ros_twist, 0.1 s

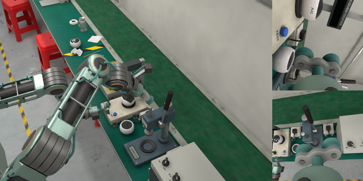R 670 -131 496, 61 9 -79, 16 -99 1, 40. L 648 204 120, 98 -18 -5, 4 -1 100, 40. Camera 310 -742 1192, 34 64 -69, 89 -46 1

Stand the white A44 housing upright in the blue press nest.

right_twist: {linear: {x: 0.000, y: 0.000, z: 0.000}, angular: {x: 0.00, y: 0.00, z: 0.00}}
right_gripper: {position: 0.040}
left_twist: {linear: {x: -0.084, y: -0.160, z: -0.091}, angular: {x: 0.00, y: 0.00, z: 0.00}}
left_gripper: {position: 0.040}
